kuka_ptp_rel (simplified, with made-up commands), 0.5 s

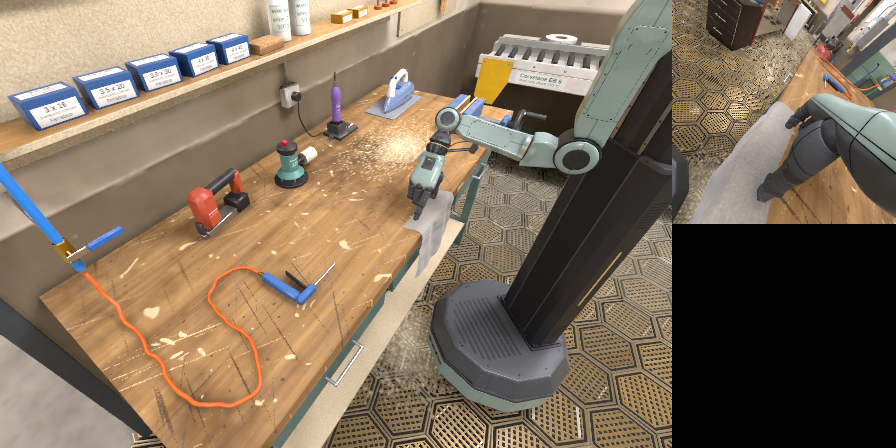R joints 38 -5 104 37 -93 -80, 420 -109 917, 0 0 -100, 70 71 1, 76, tips 22 -10 148, 21 118 150, 8 52 90, -13 48 80. Torso joints 825. Camera 812 664 1593, -10 -73 -67, -99 16 -3

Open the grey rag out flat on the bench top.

PTP_REL {A1 0.62, A2 9.20, A3 -10.28, A4 -0.10, A5 0.79, A6 -0.97}
GRIP(73.5)
SET_thumb({thumb_x -1.7, thumb_y -1.4, thumb_z -0.5})
SET_index({index_x 0.2, index_y -1.0, index_z 0.2})
